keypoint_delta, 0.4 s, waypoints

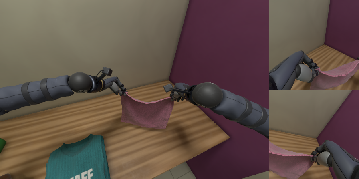R 188 379 361, -11 97 21, 19 -19 96, 0, tips 16 46 125, 23 57 127, 2 49 125, -12 47 122, -28 49 109. L -53 366 395, 59 80 0, -7 5 -100, 0, tips 16 -36 124, 22 -51 126, 6 -50 126, -12 -47 122, -28 -49 109. Base. Head 0 41. Camera 701, 0 66 75, 100 0 0

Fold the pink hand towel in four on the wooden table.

R499493500510503494509503494t505541475i496471487m503490495l501500500 L499509497504497499505496499t504461479i496526487m499512494r500499500l500500500 B500500500
